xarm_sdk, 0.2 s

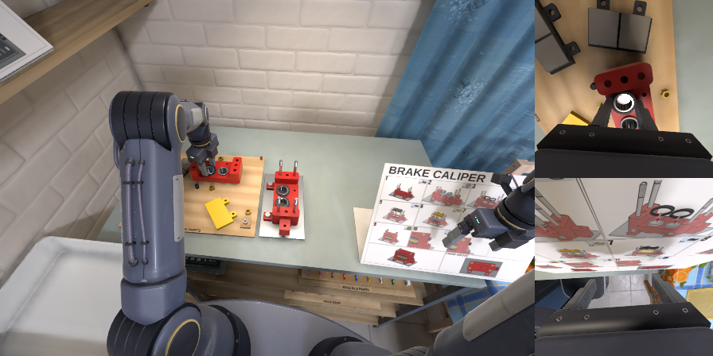R 381 -420 962, 0 0 -100, 12 -99 0, 100. L 555 332 881, 1 1 -100, 98 -21 1, 41. Base. Head 12 50. Camera 45 14 1502, 63 13 -77, 20 -98 0
right.set_servo_cartesian([380.9, -419.6, 962.5, 179.8, -0.2, 6.9])
right.set_gripper_position(772)
left.set_servo_cartesian([555.3, 332.4, 880.9, 179.5, -0.5, 77.9])
left.set_gripper_position(313)
base.move(0.0, 0.0, 0.0)
head.move(11.6, 50.3)

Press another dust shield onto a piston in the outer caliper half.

right.set_servo_cartesian([381.8, -419.3, 962.2, 179.7, -0.1, 6.9])
left.set_servo_cartesian([554.6, 331.5, 864.1, 179.7, -0.3, 77.9])
